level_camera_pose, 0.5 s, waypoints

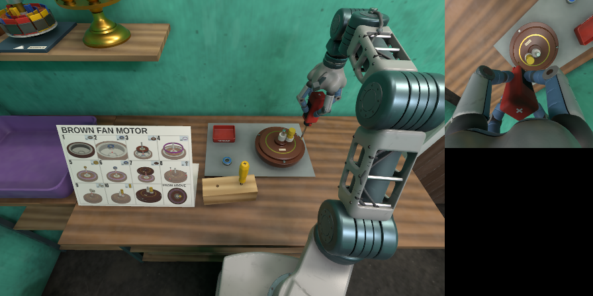R 313 476 563, 0 100 -1, -9 1 100, 34, tips 0 -26 156, 27 0 157, 0 27 157, -27 0 156. Base. Head 9 51. Camera 1555, 0 78 63, 100 0 0
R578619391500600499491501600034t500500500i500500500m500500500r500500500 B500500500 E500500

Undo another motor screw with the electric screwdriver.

R581620404500600500491500600019t500540472i446500450m500445449r554500451 E499500
